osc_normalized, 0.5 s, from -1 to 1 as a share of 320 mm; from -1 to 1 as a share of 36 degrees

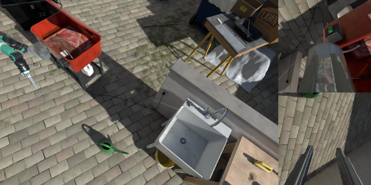R -100 -423 593, -36 -56 -75, -21 -73 65, 44. L 201 -75 453, 40 -36 -84, 66 75 -1, 22. Base. Camera -292 -1270 1730, 44 8 -90, 44 -89 13

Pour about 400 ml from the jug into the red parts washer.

[0.000, 0.000, 0.000, 0.000, 0.000, 0.000, -0.09, 0.000, 0.000, 0.000, 0.000, 0.000, 0.000, 0.99, 0.131, 0.221, -0.065]
